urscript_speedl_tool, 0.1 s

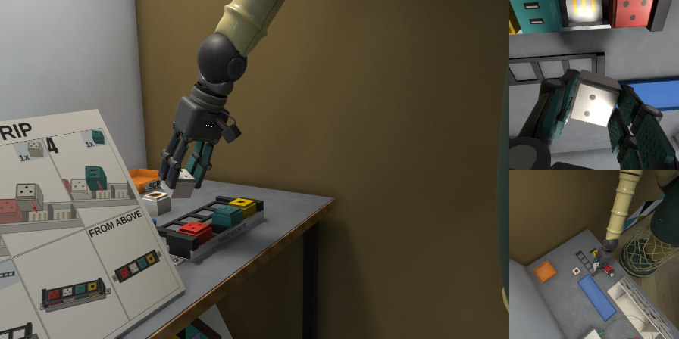R -143 211 840, -38 91 15, -72 -19 -66, 44. Camera 1114, 0 24 97, 100 2 0

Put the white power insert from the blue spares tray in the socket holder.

speedl(in_tool([0.024, -0.008, -0.015, -0.01, 0.02, 0.56]), a=5)
rq_move(177)
